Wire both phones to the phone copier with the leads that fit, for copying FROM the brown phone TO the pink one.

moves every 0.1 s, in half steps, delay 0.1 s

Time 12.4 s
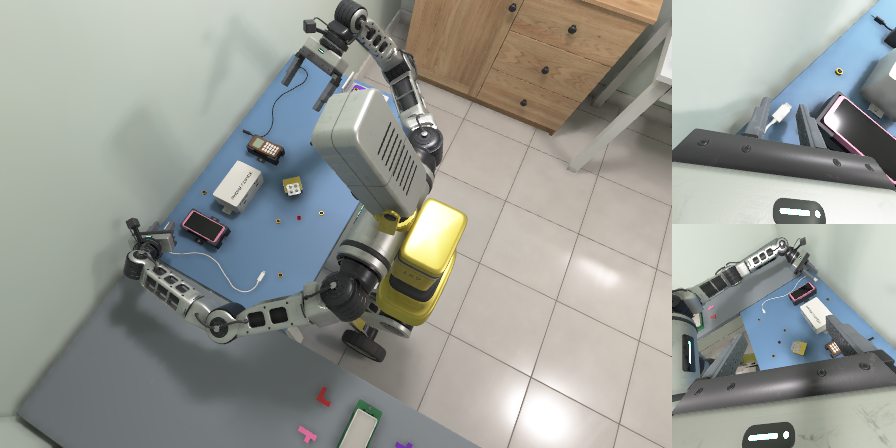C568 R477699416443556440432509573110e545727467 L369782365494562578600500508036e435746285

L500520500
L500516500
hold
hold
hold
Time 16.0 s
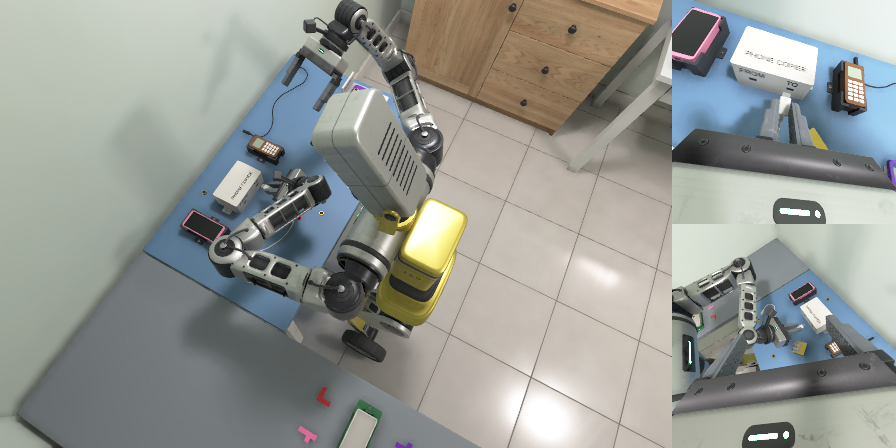C568 R477699416443556440432509573110e545727467 L449773391429562533543501590014e436731322

L484538513e501480508
L480522510e498480501
L482510510500500500500e498482501
L490502506
L496502502
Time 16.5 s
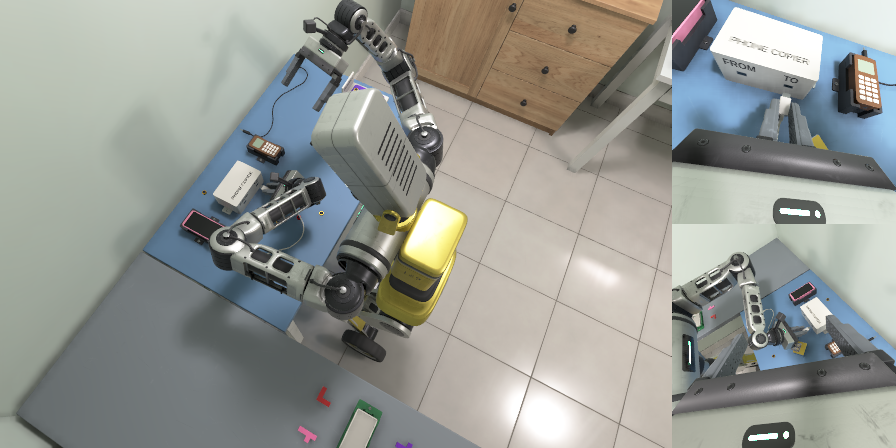C568 R477699416443556439432509573110e546727467 L445780394429562533543500590014e437726326

hold
hold
L496498502
L492496506e498482501
L490496506e499472503
L492496506e502480506
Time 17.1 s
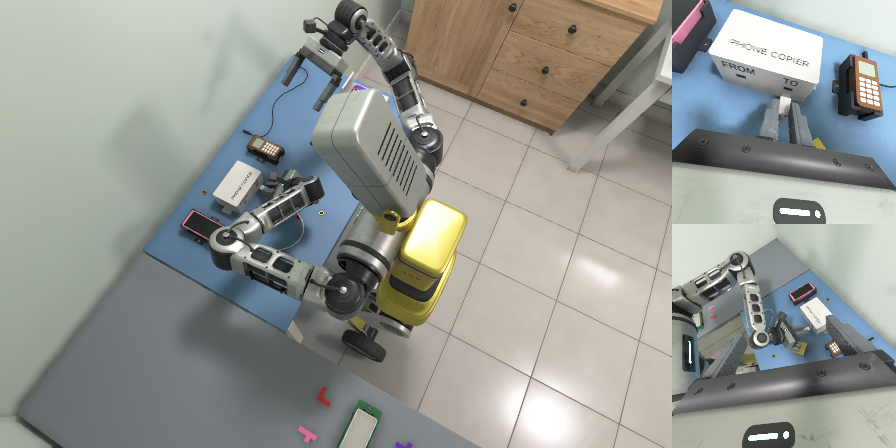C568 R477699416443556440432509573110e545727467 L444780395429562533543500590014e437724326

L493498503e501490502
L494502502e500496500
L494502502
hold
hold
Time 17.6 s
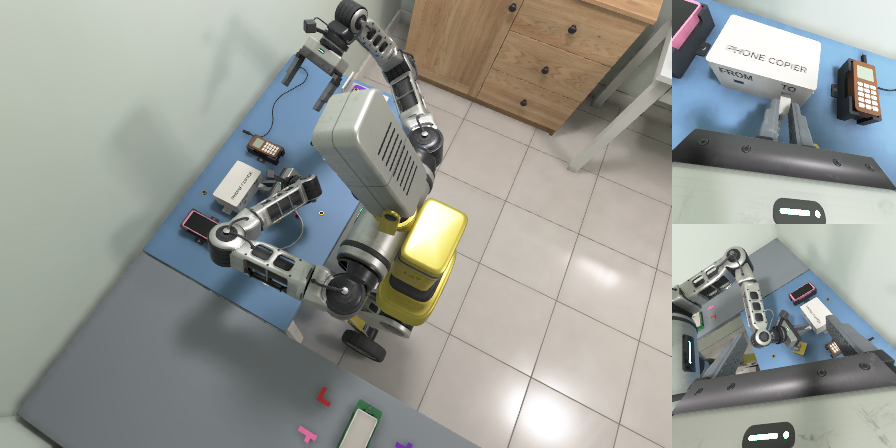C568 R477699416443556440432509573110e546727467 L442780396429562533543500590014e437721327

L493502503
L489502505
L485500506
L482500510
L480500510
L480500510
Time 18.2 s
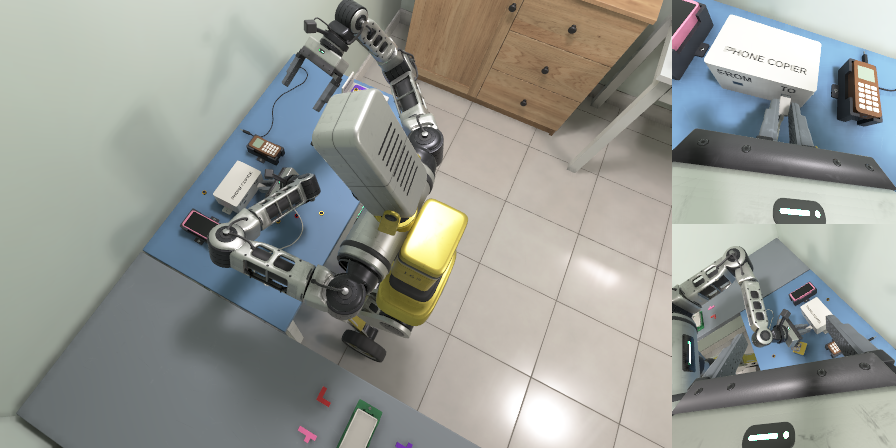C568 R477699416443556440432509573110e546727467 L442780396430563533543501590014e437721326

L482498508
L487498505
L489498505
L494498502
L498498501
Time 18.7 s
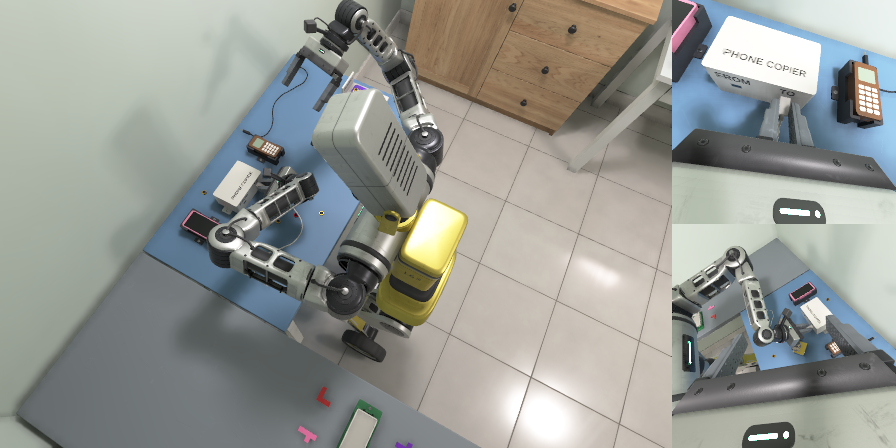C568 R477699416443556440432509573110e546727467 L441780397430563533543501590014e436721326

L501498497
hold
hold
L502498499500498500517
hold
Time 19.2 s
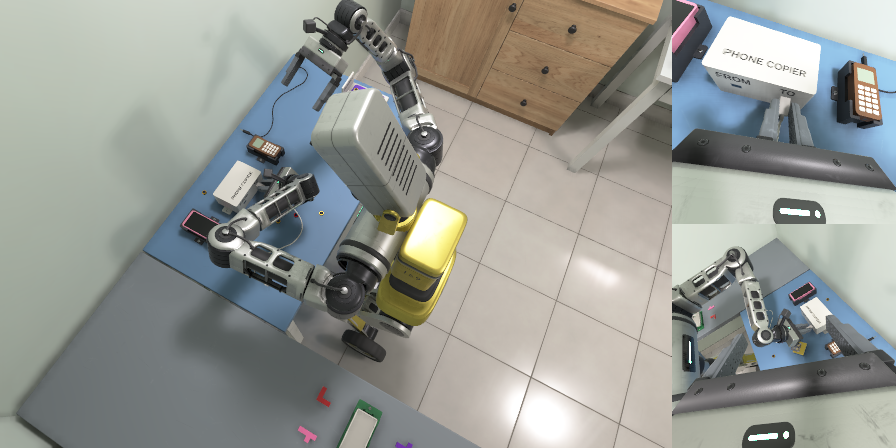C568 R477699416443556439432509573110e545727467 L441780397429562534543500590014e436721326

hold
hold
hold
hold
R492510506502506499495 L505488496
R481522512504512498482 L513472490
